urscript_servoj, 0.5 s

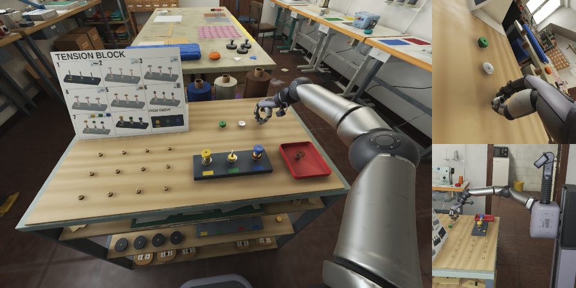R joints 111 42 53 54 -40 -51 -42, 652 -261 32, 2 1 -100, 80 60 2, 10, tips 13 27 104, 20 50 105, 5 51 105, -8 34 52. Torso joints 619. Base. Head -7 47. Camera 130 -11 471, 68 -8 -73, -12 -99 0
servoj([1.9344, 0.7313, 0.9310, 0.9353, -0.6897, -0.8879, -0.7355])
rq_move(222)
set_thumb([0.013, 0.027, 0.104])
set_index([0.020, 0.050, 0.105])
set_middle([0.005, 0.051, 0.105])
set_ring([-0.008, 0.034, 0.052])
set_torso([0.619])
set_base([0.000, 0.000, 0.0000])
set_head([-0.1195, 0.8189])

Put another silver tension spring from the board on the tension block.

servoj([1.9605, 0.7243, 0.9264, 0.9295, -0.6924, -0.9156, -0.7309])
rq_move(255)
set_thumb([0.013, 0.037, 0.101])
set_index([0.019, 0.045, 0.104])
set_middle([0.005, 0.045, 0.103])
set_ring([-0.008, 0.034, 0.049])
set_base([0.000, 0.000, 0.0002])
